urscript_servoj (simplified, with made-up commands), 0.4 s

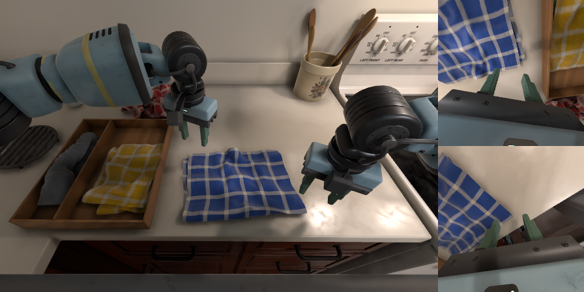R joints 118 55 -98 133 -87 86 -79, 355 -216 995, 0 0 -100, -41 -91 0, 49. L joints 113 20 -90 89 -87 91 44, 504 64 1014, 0 0 -100, 42 91 0, 47. Torso joints 459. Base. Head 0 49. Camera 159 0 1373, 66 0 -75, 0 -100 0
right: servoj([2.0605, 0.9610, -1.7098, 2.3148, -1.5237, 1.5001, -1.3711])
right: rq_move(141)
left: servoj([1.9752, 0.3555, -1.5750, 1.5589, -1.5144, 1.5886, 0.7749])
left: rq_move(145)
set_torso([0.459])
set_base([0.000, 0.000, 0.0000])
set_head([0.0004, 0.8495])

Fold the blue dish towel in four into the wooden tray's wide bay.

right: servoj([2.0752, 0.9638, -1.7304, 2.3015, -1.5209, 1.4896, -1.5470])
left: servoj([1.9736, 0.3120, -1.5778, 1.4398, -1.5187, 1.5875, 0.8662])
left: rq_move(138)
set_base([0.000, 0.000, 0.0001])
